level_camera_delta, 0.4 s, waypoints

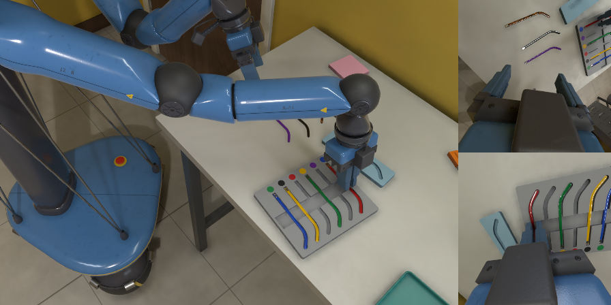R 249 757 476, 11 98 -17, -84 0 -54, 8. L 61 674 712, 36 91 -20, -6 -20 -98, 94. Camera 784, 0 81 59, 100 0 0

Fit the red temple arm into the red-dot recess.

R497507498500500500501 L500500500
